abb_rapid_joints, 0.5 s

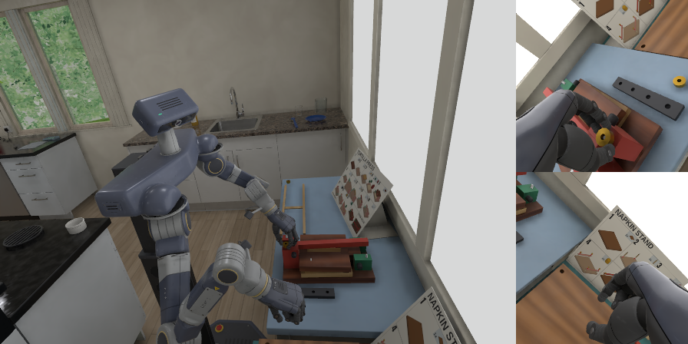R joints 73 45 -41 115 54 -105 -6, 414 -360 242, 0 0 -100, 99 17 0, 18, tips 15 24 125, 16 69 125, 7 44 74, -10 40 66, -22 39 59. L joints 40 45 -91 125 21 -89 48, 377 32 141, 0 -1 -100, -92 40 0, 20, tips 15 -31 124, 23 -65 126, 6 -67 125, -10 -40 66, -21 -39 59. Torso joints 659. Base. Camera 487 -846 887, -18 88 -43, 98 13 -13
T_ROB_R: MoveAbsJ [73.0,45.2,-41.1,115.1,54.5,-104.9,-6.4], vmax, fine, tool0;
T_ROB_R: g_MoveTo 17.8;
T_ROB_R: Set_thumb [15.0,23.6,124.8];
T_ROB_R: Set_index [15.6,69.1,125.4];
T_ROB_R: Set_middle [6.6,43.7,73.8];
T_ROB_R: Set_ring [-9.9,40.0,65.7];
T_ROB_R: Set_little [-21.6,39.1,59.0];
T_ROB_L: MoveAbsJ [39.9,45.0,-90.9,125.0,21.4,-88.8,47.7], vmax, fine, tool0;
T_ROB_L: g_MoveTo 19.9;
T_ROB_L: Set_thumb [14.6,-31.2,124.2];
T_ROB_L: Set_index [23.5,-65.0,125.8];
T_ROB_L: Set_middle [6.2,-67.2,125.1];
T_ROB_L: Set_ring [-9.6,-40.1,66.0];
T_ROB_L: Set_little [-20.9,-39.1,59.2];
Set_torso [658.6];
Set_base [0.0,0.0,0.0];

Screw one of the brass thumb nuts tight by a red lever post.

T_ROB_R: g_MoveTo 17.7;
T_ROB_R: Set_thumb [15.2,22.8,124.8];
T_ROB_R: Set_index [15.5,69.0,125.4];
T_ROB_R: Set_middle [6.5,43.9,73.9];
T_ROB_R: Set_ring [-9.9,39.9,65.7];
T_ROB_R: Set_little [-21.4,39.1,59.0];
T_ROB_L: MoveAbsJ [47.1,59.3,-88.5,111.8,72.0,-66.8,-17.2], vmax, fine, tool0;
T_ROB_L: g_MoveTo 2.8;
T_ROB_L: Set_thumb [15.0,-41.5,120.8];
T_ROB_L: Set_index [22.7,-59.1,124.0];
T_ROB_L: Set_middle [6.2,-62.5,123.4];
T_ROB_L: Set_ring [-9.6,-40.4,60.8];
T_ROB_L: Set_little [-20.1,-39.6,54.6];
Set_base [0.0,0.1,0.0];
